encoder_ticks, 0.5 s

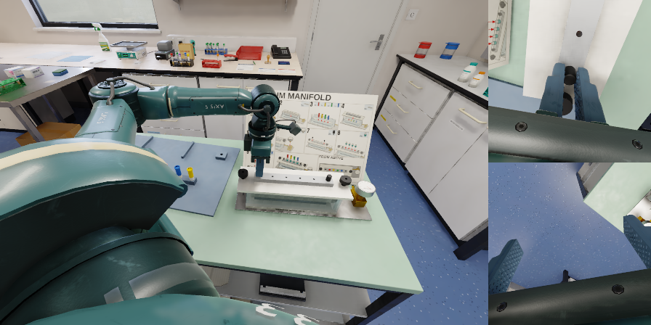R joints 151 26 -119 87 -38 97 -129, 397 -127 442, 0 0 -100, 0 100 0, 110. L joints 83 72 -86 110 -93 88 -11, 414 352 120, 0 0 -100, -74 -67 0, 12. Torso joints 477. Base. Head 47 40. Camera 87 62 515, 52 56 -64, 74 -68 0
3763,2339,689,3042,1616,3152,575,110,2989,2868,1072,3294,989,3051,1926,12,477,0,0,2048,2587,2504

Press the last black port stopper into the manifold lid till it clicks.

3759,2334,689,3035,1616,3153,573,110,2964,2863,1061,3283,973,3022,1922,0,477,0,0,2048,2585,2504
